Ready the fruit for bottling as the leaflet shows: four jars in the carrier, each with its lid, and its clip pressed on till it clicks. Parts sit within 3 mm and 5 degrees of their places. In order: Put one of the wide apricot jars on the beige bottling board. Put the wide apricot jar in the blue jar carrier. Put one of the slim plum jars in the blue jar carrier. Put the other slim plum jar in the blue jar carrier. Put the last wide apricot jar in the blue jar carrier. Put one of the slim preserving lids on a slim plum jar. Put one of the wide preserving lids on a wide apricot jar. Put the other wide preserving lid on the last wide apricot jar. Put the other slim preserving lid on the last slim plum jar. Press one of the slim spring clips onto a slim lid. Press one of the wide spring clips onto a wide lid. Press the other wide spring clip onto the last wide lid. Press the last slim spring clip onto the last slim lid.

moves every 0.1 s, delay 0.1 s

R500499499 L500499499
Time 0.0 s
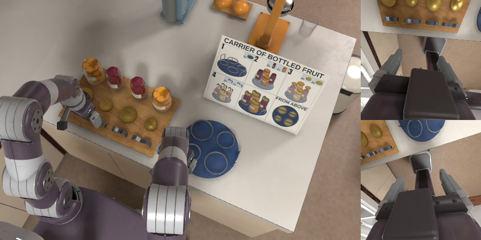C568 R497784327500600501587500451094e494679275 L419791365500600499587500450094e414680321

L500499499 B501503501
B503511502
B505522504
B507533506
B510542508
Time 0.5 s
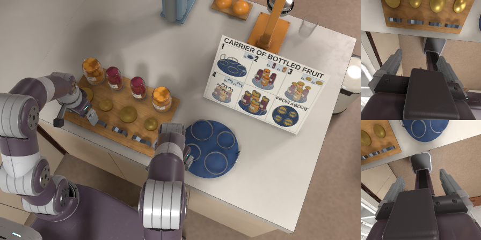C568 R491784332500600501588501452094e487679282 L412790370499600500587501451094e406680327

B512550509
B513556510
R500500499 B514560511
B515562512
B514562512
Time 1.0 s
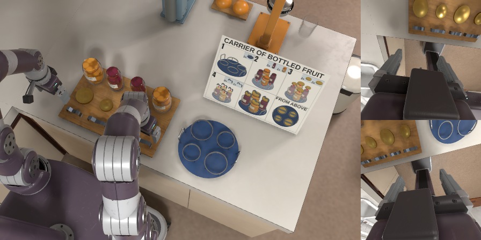C568 R463784356500600500590500456094e463679305 L383791391499600499589500455094e380680347

B514561511
B513557510
B512551509
B510544508
B508535507
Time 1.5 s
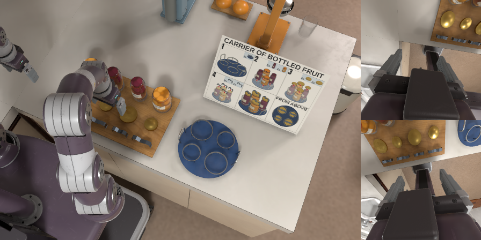C568 R436784378500600500591500459094e438679326 L354791410500600499591500458094e354680365

B506524505
B504513503
hold
hold
hold
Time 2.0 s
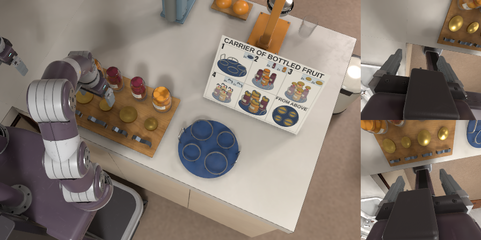C568 R431784382500600500592500460094e433679331 L349791413500600499591500459094e348680369

hold
hold
hold
hold
hold
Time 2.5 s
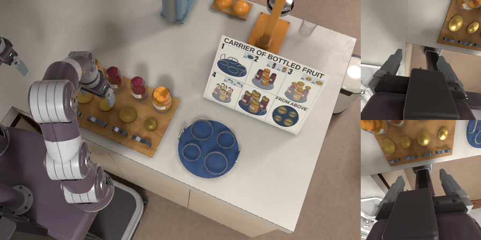C568 R430784383500600500592500460094e433679331 L348791413500600499591500459094e348680369

hold
R502494499
R503490500
R509493503
R517499508
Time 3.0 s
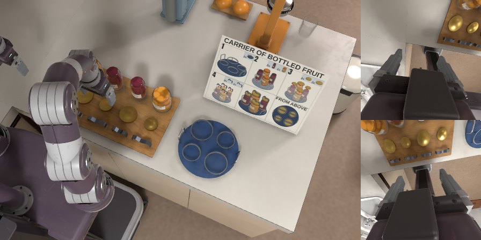C568 R432781383500600501592500460094e433679330 L348791413500600499591500459094e348680369

R527509513
R535517516
R539521518
R541522519
R541523518
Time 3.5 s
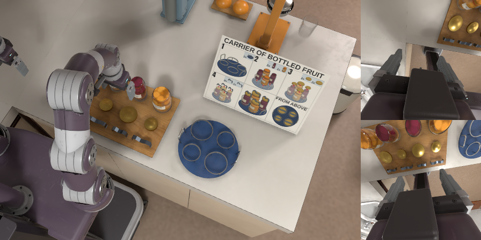C568 R451790393499600500592501460094e442686343 L349791413500600499591500459094e348680369

R540524517
R538527517
R536531517
R534534515
R531536513
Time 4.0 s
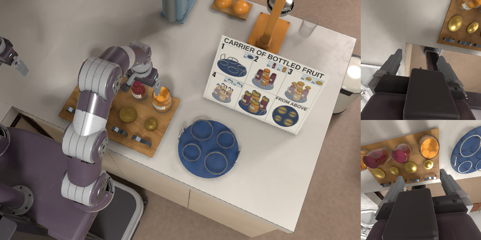C568 R471806403499600500592500460094e454700357 L349791413500600499591500459094e348680369

R525535511
R519531508
R512522505
R507513503
R503506501
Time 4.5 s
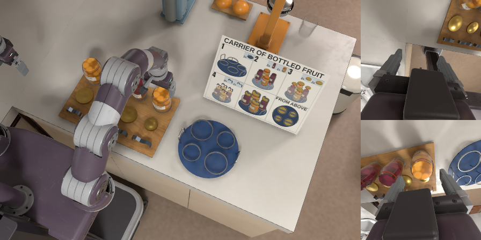C568 R480821408500600500592500460094e461713364 L349791413500600499591500459094e348680369

R501501499500500500500
hold
hold
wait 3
R499499498
hold
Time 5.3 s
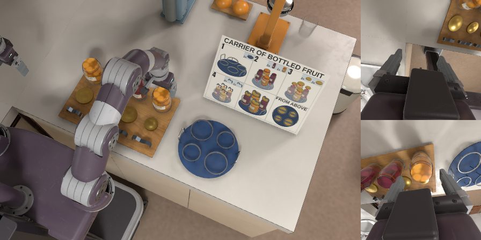C568 R481821408500600500592500460094e461713364 L349791413500600499591500459094e348680369

hold
hold
R500504499500501500500
R501511499
R501522499501501500500
R501530499
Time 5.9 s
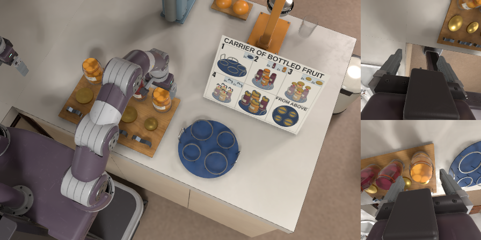C568 R481825408500600500591500459094e462717366 L348791413500600499591500459094e348680369

R500531498
R500527499
R499519499
R499511499
R500504498
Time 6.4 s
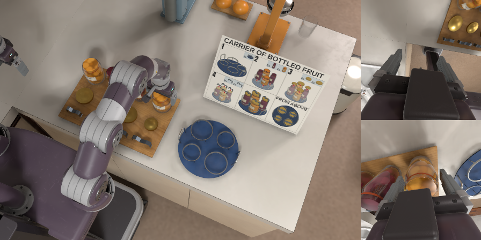C568 R481839408500600500591500459094e464727369 L349791413500600499591500459094e348680369

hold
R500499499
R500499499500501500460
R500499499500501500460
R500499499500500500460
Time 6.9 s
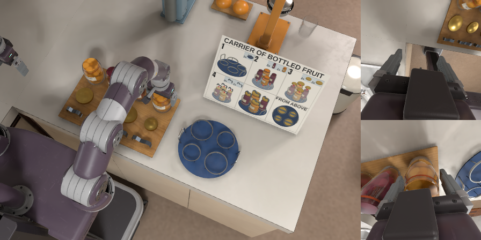C568 R481840408500600500591500458080e464727369 L349791413500600499591500459094e348680369

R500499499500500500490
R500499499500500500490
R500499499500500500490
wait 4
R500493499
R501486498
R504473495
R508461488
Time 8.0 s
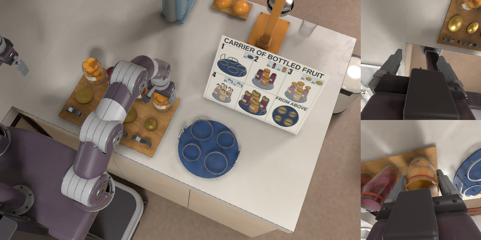C568 R482834407500600500591500458080e464722367 L349791413500600499591500459094e348680369

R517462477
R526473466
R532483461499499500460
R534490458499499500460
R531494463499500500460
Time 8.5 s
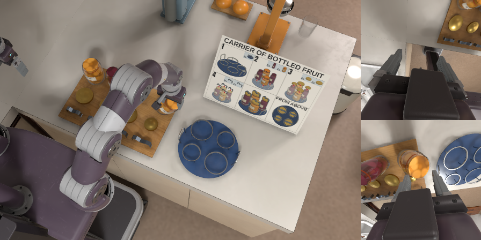C568 R496821390500600501591500459034e471709354 L349791413500600499591500459094e348680369

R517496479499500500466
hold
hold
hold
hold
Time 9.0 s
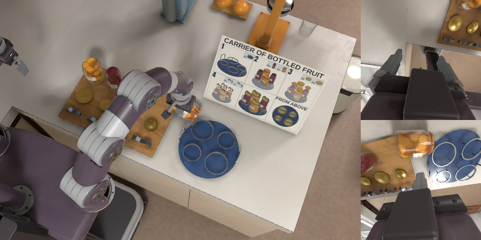C568 R500820385500600500591500459000e474708352 L349791413500600499591500459094e348680369

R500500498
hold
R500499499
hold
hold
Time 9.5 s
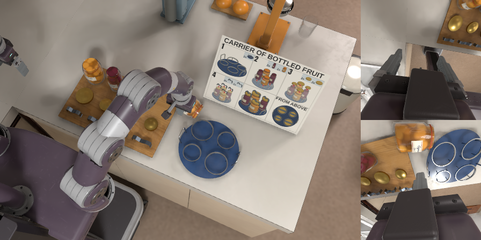C568 R501820385500600500591500459000e474708352 L349791413500600499591500459094e348680369

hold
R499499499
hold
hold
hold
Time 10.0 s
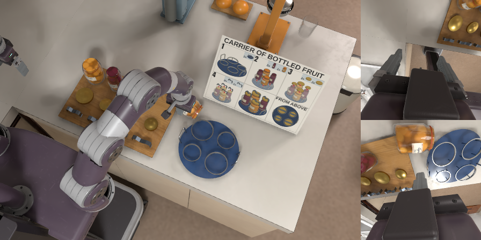C568 R500820385500600500591500459000e474708352 L349791413500600499591500459094e348680369

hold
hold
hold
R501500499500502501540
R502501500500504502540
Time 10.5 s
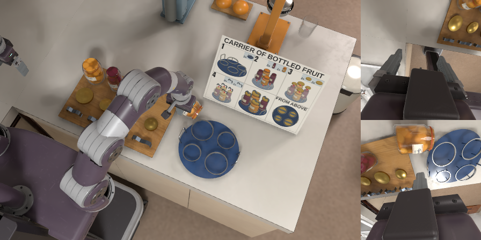C568 R501820385499600500591501458000e474708352 L349791413500600499591500459094e348680369

R505502500500507503540
R507503500501511505540
R509504501501514506540
R509505501501515506526
R509506501501516507500
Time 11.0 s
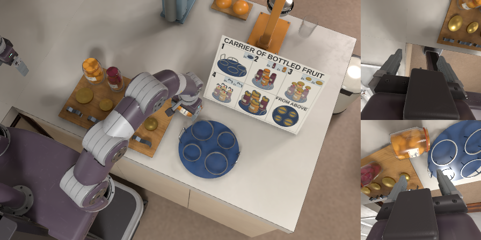C568 R505823386490599502579509439094e480713351 L349791413500600499591500459094e348680369

R509505502501517507500
R508505502500516507500
R507505502500516507500
R507505502501516507500
R507504502501516507500
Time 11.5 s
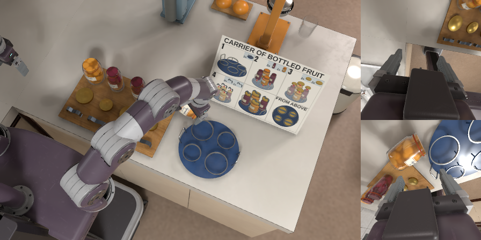C568 R510826388477597507554519418094e487721350 L349791413500600499591500459094e348680369

R506504502501516507500
R505505502501516507500
R505505503501516506500
R505504503501517506500
R504504503501517507500
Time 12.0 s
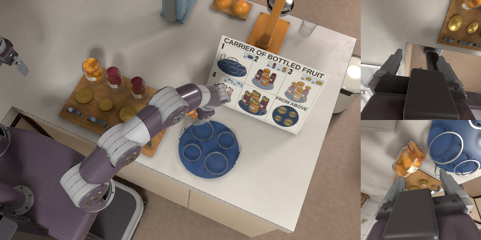C568 R513829389468593517523525406094e492727348 L349791413500600499591500459094e348680369

R503504503501516507500
R503504503501516507500
R503504504501516507500
R502504504501516507500
R501504503501516507500
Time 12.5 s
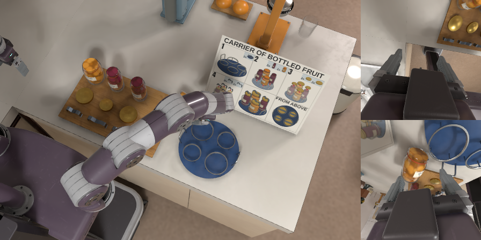C568 R515832392462588528490526404094e496733346 L349791413500600499591500459094e348680369

R501503503501516506500
R501503504501516506500
R500504504501517507500
R500504503501516507500
R500503503501514506500
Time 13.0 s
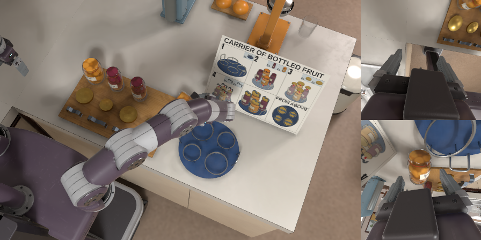C568 R516834394462583541458524413094e498736344 L349791413500600499591500459094e348680369

R499503503500512505500
R498503503500508503500
R497504502501504501500
R498502501
R499500500500500500500
